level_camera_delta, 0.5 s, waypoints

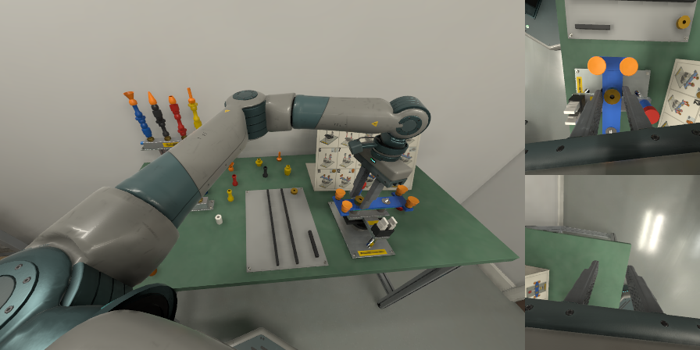R 784 347 315, 0 100 0, 8 0 -100, 52. L 293 424 358, 0 100 0, -25 0 97, 37. Base. Head 26 42. Camera 579, 0 67 74, 100 0 0

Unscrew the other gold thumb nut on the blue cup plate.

R500500500 L500500500500538500486 B500500499
